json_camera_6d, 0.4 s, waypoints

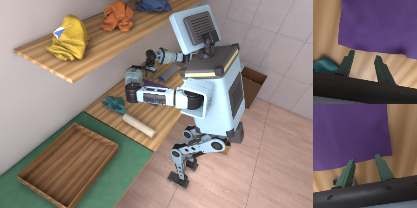R -59 -223 1788, -8 72 69, -91 -34 25, 45. L -155 -82 1634, -8 73 68, 91 34 -26, 45. Base. Camera 1149, 10 -71 -69
{"right": {"position": [-0.059, -0.223, 1.788], "rotation": [-0.413, 0.604, -0.682, -0.908, -0.336, 0.252], "gripper": 0.045}, "left": {"position": [-0.155, -0.082, 1.634], "rotation": [0.416, -0.597, 0.686, 0.906, 0.338, -0.255], "gripper": 0.045}, "base": [0.000, 0.000, 0.000]}

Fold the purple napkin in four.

{"right": {"position": [-0.104, -0.233, 1.797], "rotation": [-0.409, 0.607, -0.682, -0.909, -0.337, 0.245], "gripper": 0.032}, "left": {"position": [-0.188, -0.105, 1.658], "rotation": [0.416, -0.599, 0.684, 0.906, 0.340, -0.253], "gripper": 0.032}, "base": [-0.001, 0.000, 0.000]}
